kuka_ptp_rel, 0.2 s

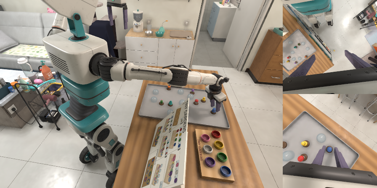R joints 90 63 -120 49 -75 49 15, 543 -657 54, 30 -17 -94, -50 -86 -1, 38. L joints 144 15 -114 72 140 -101 51, 432 89 468, 0 0 -100, 0 100 0, 128. Torso joints 389. Base. Camera -345 -760 781, 60 50 -63, 64 -77 0

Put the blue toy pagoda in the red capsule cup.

R: PTP_REL {A1 -1.21, A2 -0.53, A3 0.29, A4 -0.89, A5 0.66, A6 -0.67, A7 -0.47}
